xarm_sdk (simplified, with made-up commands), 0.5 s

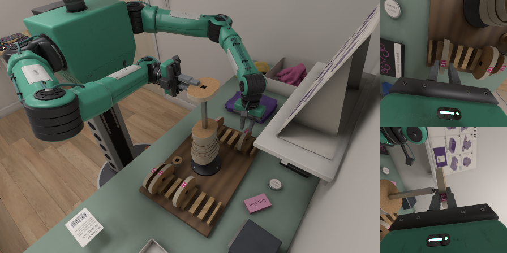R 591 -10 399, 100 0 -1, 1 0 100, 15. L 712 162 136, 0 -1 -100, -100 0 0, 24. Base. Camera 931 -480 776, -46 57 -69, 82 57 -7
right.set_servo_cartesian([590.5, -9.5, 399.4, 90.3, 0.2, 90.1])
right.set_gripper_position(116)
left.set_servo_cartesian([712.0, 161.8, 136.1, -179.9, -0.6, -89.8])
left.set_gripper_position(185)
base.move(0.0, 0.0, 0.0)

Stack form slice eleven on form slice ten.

right.set_servo_cartesian([588.4, -8.9, 378.5, 89.9, 0.1, 89.6])
right.set_gripper_position(63)
left.set_servo_cartesian([711.8, 161.9, 111.2, -179.9, -0.6, -89.8])
base.move(-0.1, 0.1, 0.0)
